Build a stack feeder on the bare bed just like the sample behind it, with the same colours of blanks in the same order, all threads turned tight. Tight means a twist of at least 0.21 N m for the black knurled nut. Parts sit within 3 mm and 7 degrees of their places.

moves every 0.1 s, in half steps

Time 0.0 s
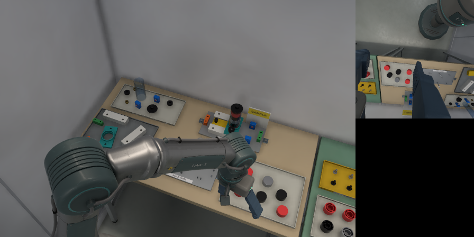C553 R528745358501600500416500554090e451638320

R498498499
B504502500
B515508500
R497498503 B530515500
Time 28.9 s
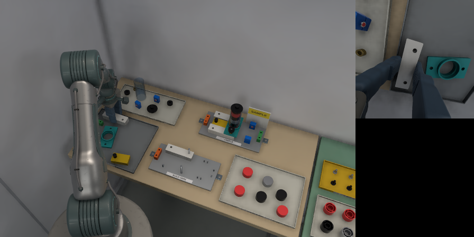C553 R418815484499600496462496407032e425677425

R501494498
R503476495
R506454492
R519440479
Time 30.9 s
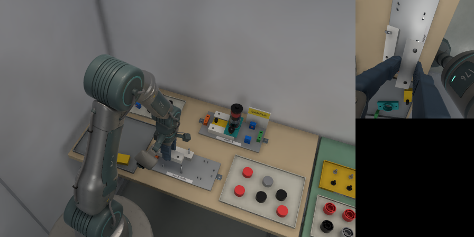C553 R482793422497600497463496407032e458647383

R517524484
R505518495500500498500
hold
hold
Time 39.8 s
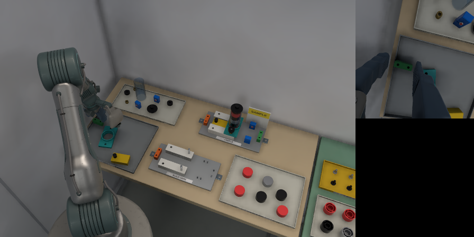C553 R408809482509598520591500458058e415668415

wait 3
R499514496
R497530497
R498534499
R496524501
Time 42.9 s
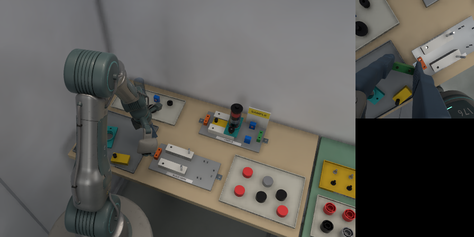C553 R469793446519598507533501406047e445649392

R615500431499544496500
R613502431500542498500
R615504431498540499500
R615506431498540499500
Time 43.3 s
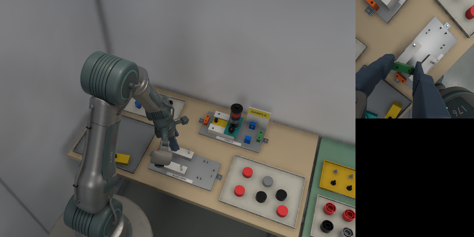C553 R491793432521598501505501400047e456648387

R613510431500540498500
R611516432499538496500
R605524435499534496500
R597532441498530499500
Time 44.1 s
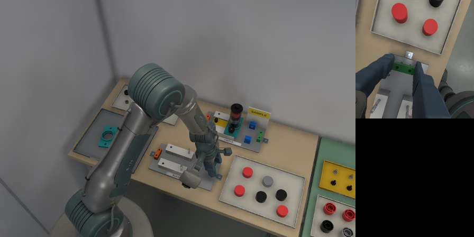C553 R525805411519598493465500406047e481658387

R500522500500502498500
R498508500
hold
hold
hold
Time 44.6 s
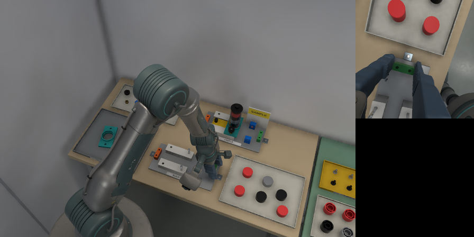C553 R526810411520598492463500407047e483661388

hold
R496498501
hold
hold
hold
R498498499
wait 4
R498500499
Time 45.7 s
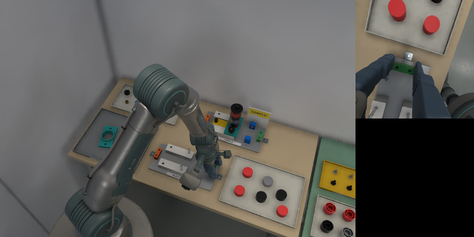C553 R526810411520598492463500407047e482661389

R495504497
R495508497500500502500
R495508497
R498508499
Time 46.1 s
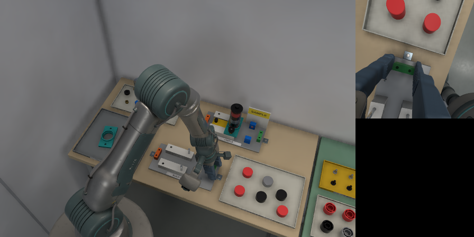C553 R525811411519598492463500407047e483662389

R498510499
R498510499
R498510499
R498508499
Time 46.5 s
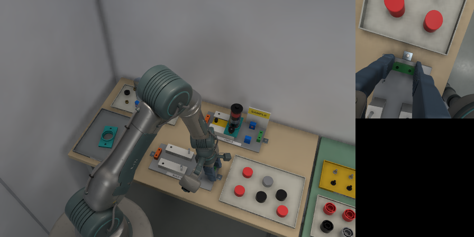C553 R525814411519598492463500407047e485663390

R498508499
R498498499
hold
hold
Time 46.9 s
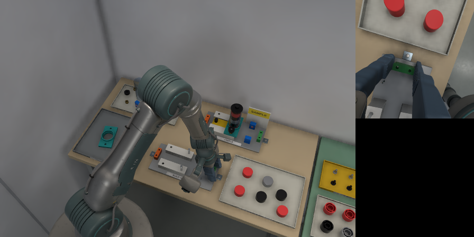C553 R525814411519598492463500407047e485663390

hold
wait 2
R498498499500500500510
R498498499500500500507
hold
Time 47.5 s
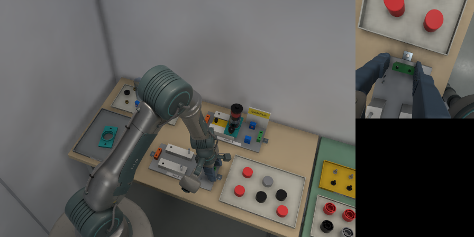C553 R525814411519598492463500407057e485663390

hold
R498496499
R498494499
R497484497
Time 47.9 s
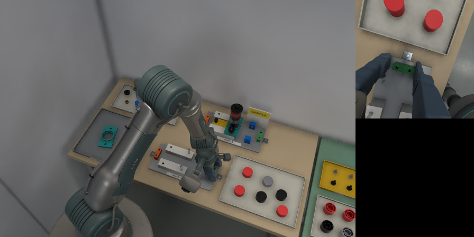C553 R525813411519598492463500407054e485663390

R496466499500496498500
R493450506500492500500
R487442522500488500500
R477444541500482500482
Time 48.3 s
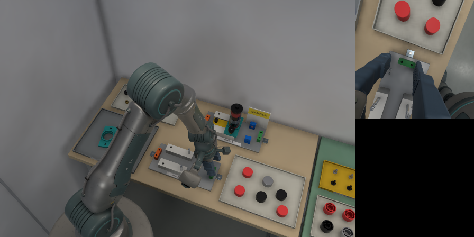C553 R524804414520598493469500405054e479658387

R461450569500472500500
R449460593500464500500
R440472607500458500500
R438480614502456500500
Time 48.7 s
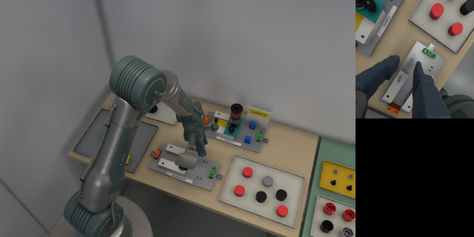C553 R514797432522598498494499400036e470655390

R436486615502452501500
R436488615502450501500
R436492615502450501500
R436494615502450501500
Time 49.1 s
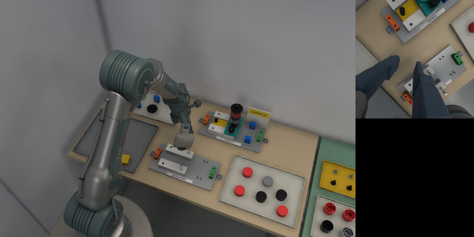C553 R501795456521598505528499404036e462657398

R436496617502448501500
R436498617502448501500
R436500617502448501500
R436502617502450501500
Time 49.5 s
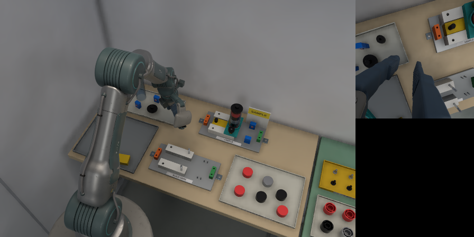C553 R490795477518598512557499418036e456662408

R436504615502452500500
R436506615502454500500
R438512610502458501500
R445516602502462501500
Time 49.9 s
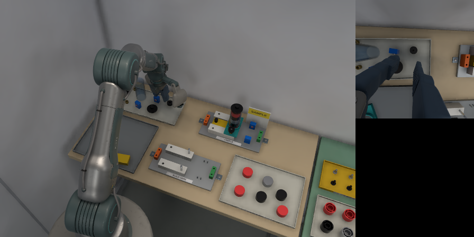C553 R475797503513598517582499442036e451671418

R457526583502470501500
R467532560502478501500
R483536531502486501500
R494532510504492501500
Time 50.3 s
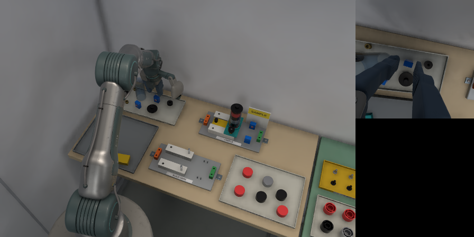C553 R469803514510598518589499455036e449681427

R502518500
R503504497502500500500
hold
hold
hold
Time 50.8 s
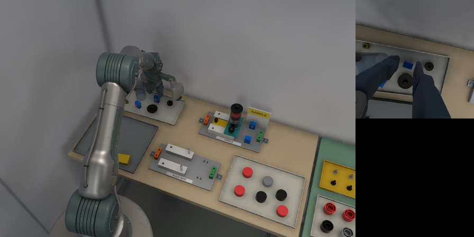C553 R469805514510598519589500455036e449683427

hold
hold
R503496495
hold
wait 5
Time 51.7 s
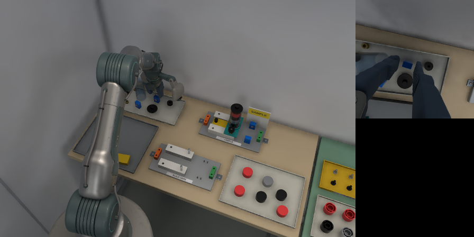C553 R470805514510598519589500455036e449683427

R501502498509502496500
R502506500520506489500
R500506500525506486500
R500508502524506488500
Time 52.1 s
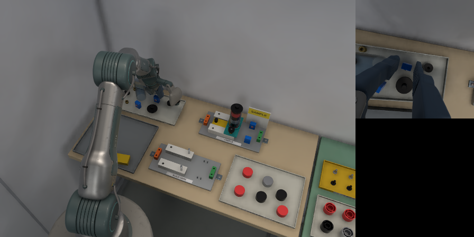C553 R470806514517593531588499452036e447680426

R498516500517504492500
R498526500
R498526499
R498522499
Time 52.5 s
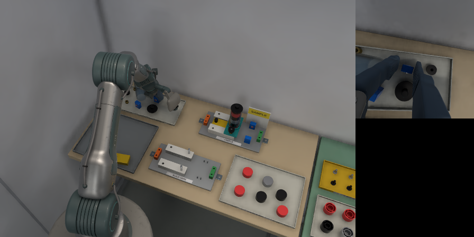C553 R469812515520591535587500451036e446682427

R498510499
R500502498500500500464
hold
hold
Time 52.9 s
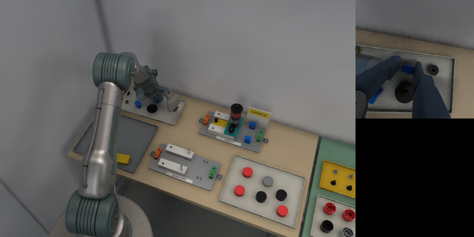C553 R469813515520591535587500451026e446683428

hold
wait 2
R500492498
R501474496502506500500
R504450491502516500500
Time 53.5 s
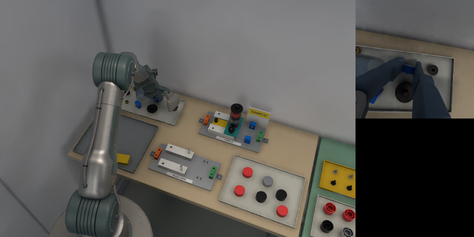C553 R469811515521591535587500450025e446682428

R511430477500532500500
R517426459498546500500
R528432431500560500500
R539444408500570500500
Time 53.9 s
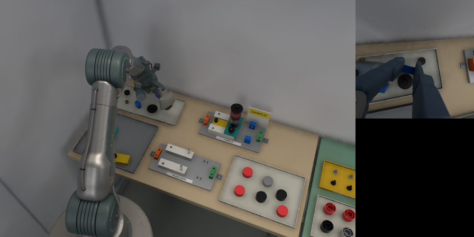C553 R472798508529591528568501427025e444673421

R545458392500578498500
R546470388498582499500
R545480388498584499500
R543486391498584500500
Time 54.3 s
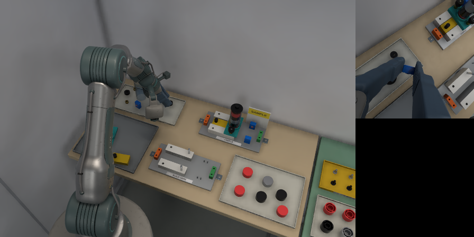C553 R480792489539591512527501404025e445665414

R541490391498584500500
R540492393498584500500
R540496393498584500500
R538498396498584500500
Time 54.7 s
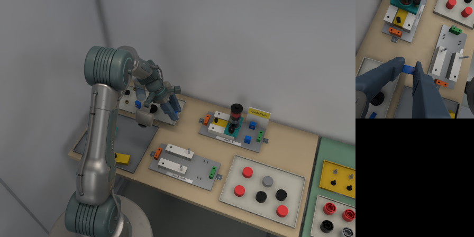C553 R489790466538591486463501407025e449663410

R536498394498584500500
R536500394498584500500
R536502394498582500500
R536504394498582500500
